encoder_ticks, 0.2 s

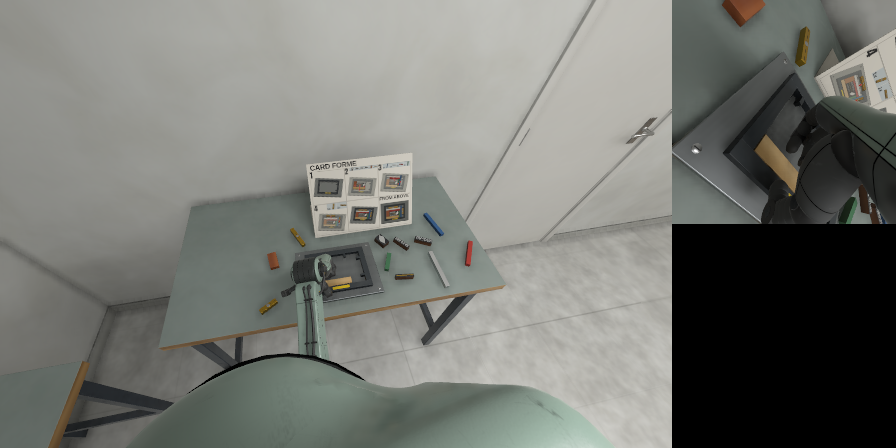R joints 24 1 105 -16 -77 -12, 482 -246 24, -29 -27 -92, 92 -36 -19, 25, tips 22 26 129, 22 86 130, 8 52 88, -14 48 78. Torso joints 780. Base. Head -31 50. Camera 96 -40 876, 55 -34 -77, -52 -85 0
2322,2061,3238,1870,1168,1910,25,22,26,129,22,86,130,8,52,88,-14,48,78,780,0,0,2048,1690,2617

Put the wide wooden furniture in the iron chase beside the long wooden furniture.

2322,2062,3242,1870,1164,1909,25,22,25,129,22,86,130,8,53,89,-14,48,79,780,0,0,2048,1689,2618
